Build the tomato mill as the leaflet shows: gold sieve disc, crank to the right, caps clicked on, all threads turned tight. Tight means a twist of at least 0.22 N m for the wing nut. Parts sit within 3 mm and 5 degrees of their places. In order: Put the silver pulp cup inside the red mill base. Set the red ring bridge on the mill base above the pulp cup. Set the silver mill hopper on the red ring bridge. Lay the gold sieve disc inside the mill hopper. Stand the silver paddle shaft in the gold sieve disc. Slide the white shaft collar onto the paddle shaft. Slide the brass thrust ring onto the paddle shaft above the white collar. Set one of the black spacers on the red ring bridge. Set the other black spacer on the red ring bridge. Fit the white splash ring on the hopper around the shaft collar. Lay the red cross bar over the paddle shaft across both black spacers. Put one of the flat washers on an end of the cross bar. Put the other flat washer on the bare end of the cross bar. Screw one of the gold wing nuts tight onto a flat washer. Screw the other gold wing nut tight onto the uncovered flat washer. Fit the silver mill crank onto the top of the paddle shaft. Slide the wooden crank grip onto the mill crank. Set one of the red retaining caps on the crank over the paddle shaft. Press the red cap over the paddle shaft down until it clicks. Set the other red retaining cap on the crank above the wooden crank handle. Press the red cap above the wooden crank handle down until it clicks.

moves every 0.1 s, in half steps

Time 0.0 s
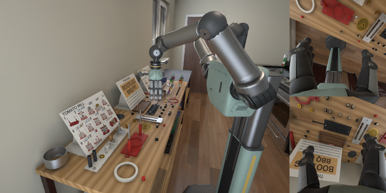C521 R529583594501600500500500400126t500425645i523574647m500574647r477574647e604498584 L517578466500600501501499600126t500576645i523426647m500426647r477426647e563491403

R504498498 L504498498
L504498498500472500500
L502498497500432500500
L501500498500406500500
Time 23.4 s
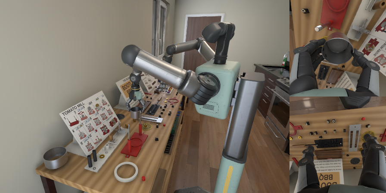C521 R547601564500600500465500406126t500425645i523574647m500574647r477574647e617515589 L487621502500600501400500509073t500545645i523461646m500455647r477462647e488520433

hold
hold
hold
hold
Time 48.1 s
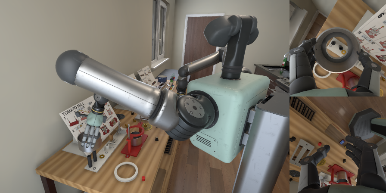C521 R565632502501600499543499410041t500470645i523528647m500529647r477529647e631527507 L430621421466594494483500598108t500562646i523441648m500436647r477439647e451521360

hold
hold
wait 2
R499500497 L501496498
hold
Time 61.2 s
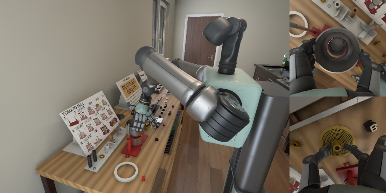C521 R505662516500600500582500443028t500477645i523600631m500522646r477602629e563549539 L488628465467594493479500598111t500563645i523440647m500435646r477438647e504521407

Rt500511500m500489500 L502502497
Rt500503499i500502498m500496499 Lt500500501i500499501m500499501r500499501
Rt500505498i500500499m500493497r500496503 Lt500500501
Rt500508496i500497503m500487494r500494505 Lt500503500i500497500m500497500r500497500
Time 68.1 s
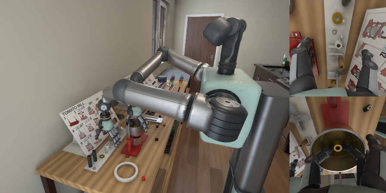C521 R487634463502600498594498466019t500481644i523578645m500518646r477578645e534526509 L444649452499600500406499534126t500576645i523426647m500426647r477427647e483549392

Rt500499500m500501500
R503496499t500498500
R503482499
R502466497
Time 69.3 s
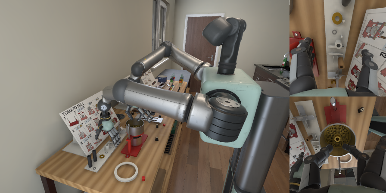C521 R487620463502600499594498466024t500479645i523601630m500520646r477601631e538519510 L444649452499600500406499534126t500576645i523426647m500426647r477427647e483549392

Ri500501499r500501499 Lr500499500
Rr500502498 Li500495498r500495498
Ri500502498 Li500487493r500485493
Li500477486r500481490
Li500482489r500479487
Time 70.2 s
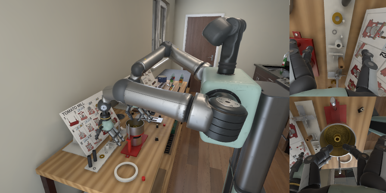C521 R487620463502600499594498466024t500479645i523601631m500520646r477601631e538519510 L444649452499600500406499534126t500576645i523400631m500426647r477399630e483549392

R501496498t500497500m500502500 Lt500498500m500502500
R499480502500498500500m500503500 L502500497t500495500m500505500
R494462506500496500500 L502502497t500492500m500508500
R482462519500494500500 L502502497t500490500m500509500
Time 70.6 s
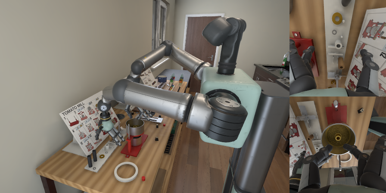C521 R486617464502600498594498467028t500476645i523601631m500522646r477601631e539517510 L444649452499600500406499534124t500572645i523398629m500430647r477398629e483550392

R469472533500492500500e502484489 L504502498501500498500t500490500m500510500
R459482543502490501500 L501504498t500491499m500510499
R453488549502490501500 L501504498t500493499m500510499
R449496552502490501500 L502504497t500494500m500510500
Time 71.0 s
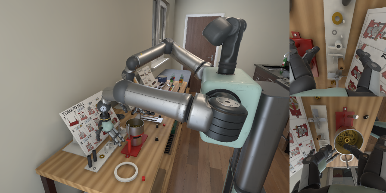C521 R477612473502600499597498474030t500476645i523601631m500523646r477601631e539514508 L444650452500600500406499534097t500560645i523398629m500445647r477398629e483551392

R449502552502490501500 L502502497t500494500m500510500
R451508553502490501500 L504502498t500493500m500511497
R452516551501490503500 L504502498t500492500m500512492
R457530547501490503500 L502502497t500491500m500511488
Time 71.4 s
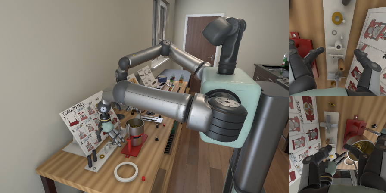C521 R466614485502600499598498482030t500476645i523601631m500523646r477601631e535518505 L444651452499600500406499534076t500553645i523398629m500459643r477398629e483551392

R464544539502490501500e468548488 L502502497t500491497m500510487
R471552530502490501500e468552491 L502504497t500491494m500510491
R479556520501492503500e472552496 L502504497t500491492m500504496
R488556514501494503500e477554500 L504502498t500491489m500503499
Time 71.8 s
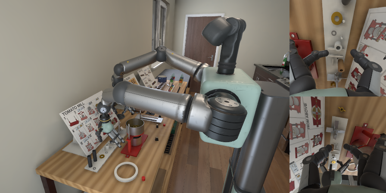C521 R458625493501600500599499489030t500476645i523601631m500523646r477601631e530527504 L444652452499600500406499534053t500542640i523398629m500471631r477398629e483552392

R496552507502496501500e482548499 L504502498t500491489m500502500
R499542502 L504502498t500491492
R501530498 L503502495t500497501m500503499r500501500
R501516498 L503502495t500501504i500504503m500507498r500504503
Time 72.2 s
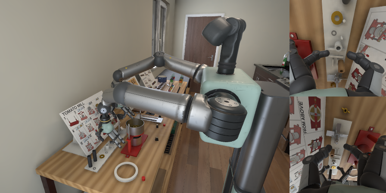C521 R457635494501600500600499491030t500476645i523601631m500523646r477601631e527534504 L444653452499600500406499534041t500531630i523398629m500473631r477398630e483552392

L502502497t500503501i500499500m500501500r500499499
Lt500499497m500498501
L504500498t500497496
L502502497
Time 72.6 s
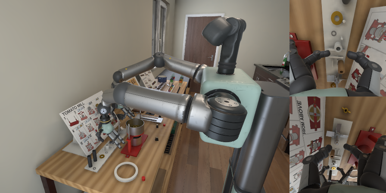C521 R457636494501600500600499491030t500476645i523601631m500523646r477601631e527535504 L444654452499600500406499534040t500532630i523398629m500474631r477398629e483553393

L502502497501500498500t500498499
Lt500498500
L503502495
hold
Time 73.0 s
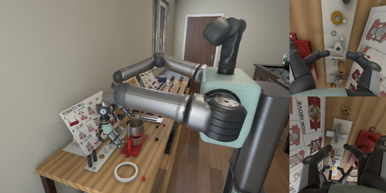C521 R457636494501600500600499491030t500476645i523601631m500523646r477601631e527535504 L444655452500600501406500534039t500529629i523398629m500473631r477397629e483554393

L504502498
hold
L502502497
hold
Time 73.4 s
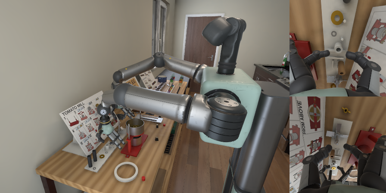C521 R457636494501600500600499491030t500476645i523601631m500523646r477601631e527535504 L444655452500600501406500534038t500529629i523398629m500473631r477397629e483554393

L502502497
hold
L504502498
hold
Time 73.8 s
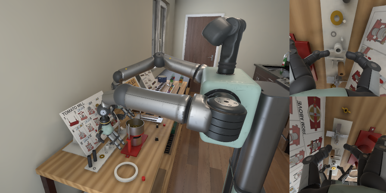C521 R457636494501600500600499491030t500476645i523601631m500523646r477601631e527535504 L444656452500600501406500534038t500529629i523398629m500473631r477397629e483555393

hold
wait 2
L503498495
R504496498
hold
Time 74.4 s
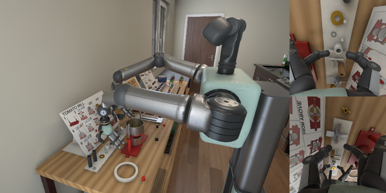C521 R457636494501600500600499491030t500476645i523601631m500523646r477601631e527535504 L444656452500600501406500534038t500529629i523398629m500473631r477397629e483555393

hold
L505498496
R502498497
R502502497
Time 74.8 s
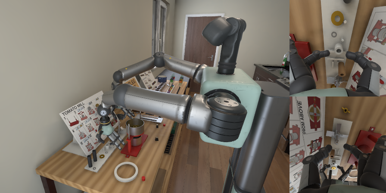C521 R457636494501600500600499491030t500476645i523601631m500523646r477601631e527535504 L444656452500600501406500534038t500529629i523398629m500473631r477397629e483555393

R502514497500498500500
R500530496497498501500
R501540498e490544501
R503546499500500500500e488548497
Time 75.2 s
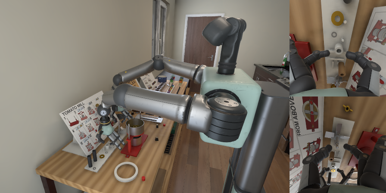C521 R457643494501600499600499492030t500476645i523601631m500523646r477601631e526540505 L444656452500600501406500534038t500529629i523398629m500473631r477397629e483555393

R503540499e490536494
R502528497
R502514497
hold
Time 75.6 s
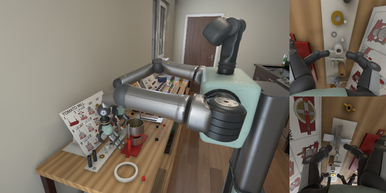C521 R457649493501600499600499492030t500476645i523601631m500523646r477601631e525545505 L444656452500600501406500534038t500529629i523398629m500473631r477397629e483555393

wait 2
Rt500503500i500502498m500497500r500502498
Rt500504500m500495500
Rt500504500
Rt500504500m500495500
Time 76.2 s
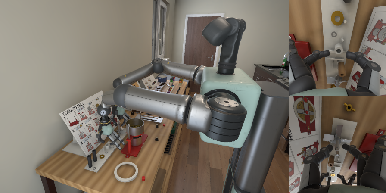C521 R457649494501600499600499492023t500479645i523600631m500519647r477600631e525545505 L444656452500600501406500534038t500529629i523398629m500473631r477397629e483555393

Rt500504500m500495500
Rt500504500m500495500
Rt500504500m500495500
Rt500504500m500495500
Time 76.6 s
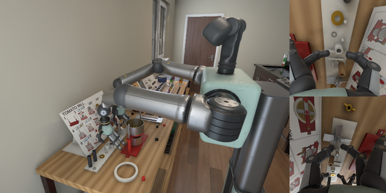C521 R457648493501600499600499492013t500483644i523600632m500514647r477600632e525545505 L444656452500600501406500534038t500529629i523398629m500473631r477397629e483555393

Rt500504500m500495500
Rt500504500m500495500
Rt500502499i500502498m500496498r500502498
Rt500505498i500499500m500490495r500499500
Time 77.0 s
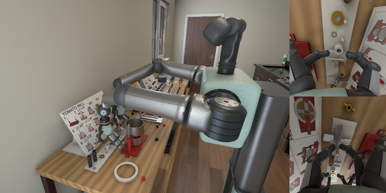C521 R457648493501600499600499492009t500485645i523600632m500511647r477600632e525545505 L444656452500600501406500534038t500529629i523398629m500473631r477397629e483555393

Rt500509496i500496503m500484492r500496503
Rt500510496i500495504r500495504
R504494498t500510496i500496503r500496503
R504490498i500497502r500497502
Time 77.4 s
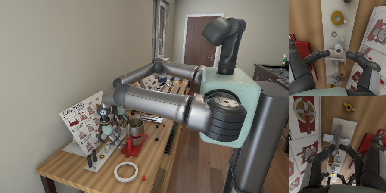C521 R457648493501600499600499492007t500485644i523591639m500510646r477591639e525545505 L444656452500600501406500534038t500529629i523398629m500473631r477397629e483555393

R501478498i500498501r500498501
R501466498i500499500r500499500
R504446498
R504424498
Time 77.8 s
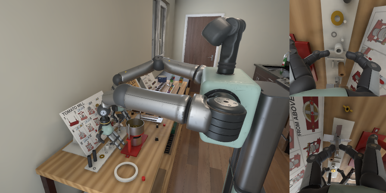C521 R457639494501600499600499492007t500485644i523585643m500510646r477585643e527540505 L444656452500600501406500534038t500529629i523398629m500473631r477397629e483555393

R506410494
R510404490
R518404481
R529410470499500497500
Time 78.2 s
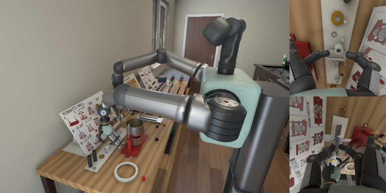C521 R460619491500600499600499492007t500486644i523584643m500510646r477584643e530529506 L444656452500600501406500534038t500529629i523398629m500473631r477397629e483555393

R539420460e519440490
R549432447e526440494
R558444439e526446494
R563458435e525456496
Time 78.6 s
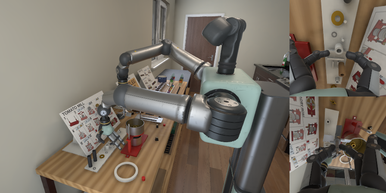C521 R470606480501600499600499492007t500486644i523584643m500510646r477584643e537516506 L444656452500600501406500534038t500529629i523398629m500473631r477397629e483555393

R564466433499500497500e522468499
R567472432e519476499
R561486438e515474495
R553510445e504486493
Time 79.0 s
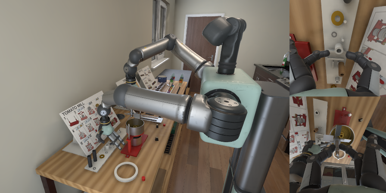C521 R484602466502600499600498492007t500486644i523584643m500510646r477584643e543508507 L444656452500600501406500534038t500529629i523398629m500473631r477397629e483555393

R536530461e492506498
R517536482
R503528495 L501498498
hold
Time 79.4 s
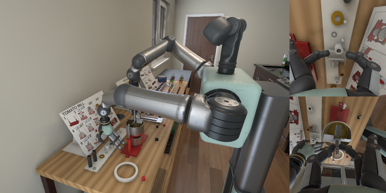C521 R487609463503600499600497492007t500486644i523584643m500510646r477584643e542510507 L444656452500600501406500534038t500529629i523398629m500473631r477397629e483555393

hold
hold
R505496496
R504498498501502498500
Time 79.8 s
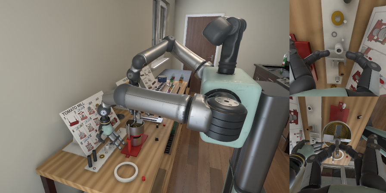C521 R487609463503600499600497492007t500486644i523584643m500510646r477584643e542511507 L444656452500600501406500534038t500529629i523398629m500473631r477397629e483555393

R503500499502506501500
R503508499502506501500
R504522498502504501500
R502530497
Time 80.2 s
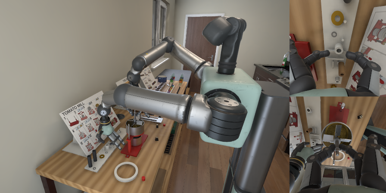C521 R488612463502600500599498488007t500486644i523584643m500510646r477584643e541512507 L444656452500600501406500534038t500529629i523398629m500473631r477397629e483555393

R502532497
R501524498
R503518499
R503508499
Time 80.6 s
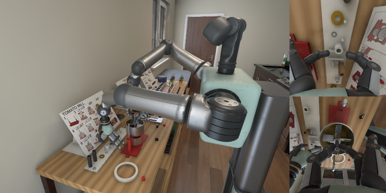C521 R487618463502600500599498488007t500486644i523584643m500510646r477584643e539515508 L444656452500600501406500534038t500529629i523398629m500473631r477397629e483555393

R503502499
hold
hold
hold
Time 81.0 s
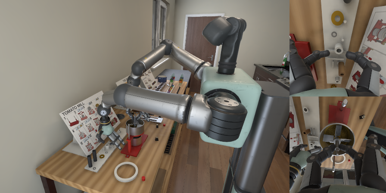C521 R487618463502600500599498488007t500486644i523584643m500510646r477584643e539516508 L444656452500600501406500534038t500529629i523398629m500473631r477397629e483555393

R502506497 L502512497
R504514498 L503524499502500501500
R503516499 L503526499
R503512499 L502520497
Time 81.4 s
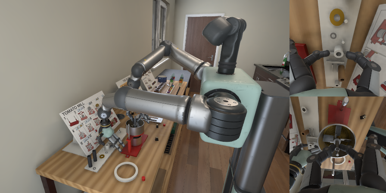C521 R488621463502600500599498488007t500486644i523584643m500510646r477584643e538517508 L444661452500600501406500534038t500529629i523398629m500473631r477397629e483558393

L503512495
R502500497
hold
hold
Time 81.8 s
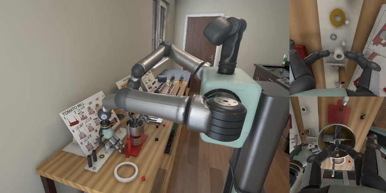C521 R488622463502600500599498488007t500486644i523584643m500510646r477584643e537518508 L444662452500600501406499534038t500529629i523398629m500473631r477397629e484559393

Rt500508497i500504498m500489496r500504498 Lt500498500m500502500
Rt500503499i500501499m500496499r500501499 Lt500495500m500505500
Rt500499500i500499500m500501500r500499500 Lt500492500m500509500
Ri500499501r500499501 Lt500489500m500511500
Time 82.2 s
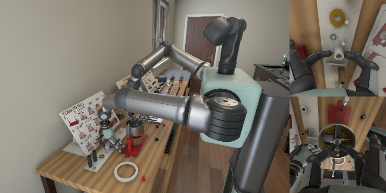C521 R488622463502600500599498488009t500485644i523584643m500511647r477584643e537518508 L444662452500600501406499534030t500525629i523398629m500477631r477397629e484559393

Rt500499500 Lt500490500m500505500
Rt500499500m500500499 Lm500505500
Rt500496500i500502499m500504500r500502499 Lt500504499i500501501m500504498r500501501
Rt500492500i500508495m500510500r500508495 Lt500503497i500504504m500509495r500504504
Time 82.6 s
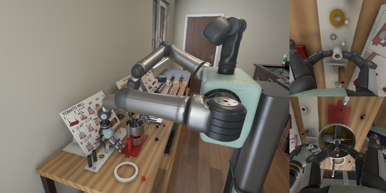C521 R488622463502600500599498488014t500482645i523586642m500514646r477586642e537518508 L444662452500600501406499534021t500521630i523398629m500482631r477398629e484559393

Rt500490500i500512491m500511500r500512491 Lt500500496i500506505m500512493r500506505
Rt500493500i500508494m500507500r500508494 Lt500497496i500506505m500509495r500506505
Rt500497500i500511491r500511491 Lt500493497i500506505m500509497r500506505
Li500506505r500506505
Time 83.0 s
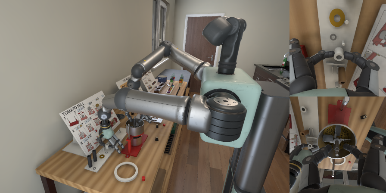C521 R488622463502600500599498488030t500475645i523595636m500522646r477595636e537518508 L444662452500600501406499534019t500522628i523404635m500486630r477404635e484559393

Li500507505r500507505
R503496499i500506495r500506495 L503492499m500510496
R503492499i500505496r500505496 L503486499
R503476499 L504470498t500494498i500504502m500510495r500505503
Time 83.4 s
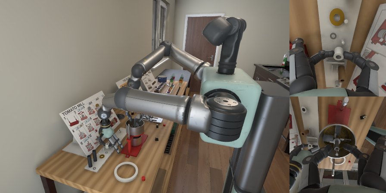C521 R488621463502600500599498488030t500475645i523601631m500522646r477601631e538518508 L444660452500600502406499534018t500521628i523411640m500485631r477411640e484558393

R504458500500504500500 L503452495
R516448512500516500500i500502498r500502498 L503428495i500505503r500505503
R529446526500528500500e540476523 L504406498i500505503r500504502
R541460540499534502500e549482535 L504394498
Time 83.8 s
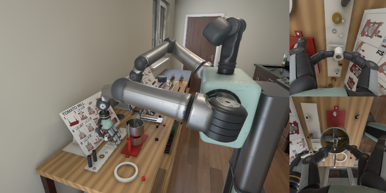C521 R492610467502600499596498474030t500475645i523601631m500522646r477601631e544513511 L444643452500600502406499534018t500521628i523417643m500485631r477416643e482548390

R550476550500536500500 L505392499
R551486552500534500500i500503497r500503497 L507392500498500499500i500501500r500503501
R551490552500534500500 L513394501
R552488551500534500500 L533402507499500497500t500494498i500501500m500511494r500503501e522438506
